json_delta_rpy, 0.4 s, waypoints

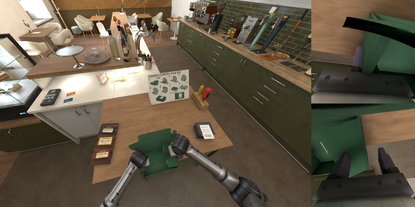R 431 -144 1010, 6 1 -100, 17 -98 0, 66. L 393 71 922, 0 0 -100, 17 -99 0, 9. Base. Head -4 49. Camera 238 -6 1715, 66 -5 -75, -7 -100 0

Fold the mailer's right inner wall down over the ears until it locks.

{"right": {"position": {"x": 0.2, "y": 1.2, "z": -58.1}, "rotation": {"roll": -3.2, "pitch": 2.7, "yaw": -0.4}, "grip": 0.30}, "left": {"position": {"x": -2.1, "y": 0.9, "z": -6.0}, "rotation": {"roll": 0.2, "pitch": 0.3, "yaw": -0.4}, "grip": 0.01}, "base": {"forward": 0.0, "left": -0.1, "turn_left": 0.0}}
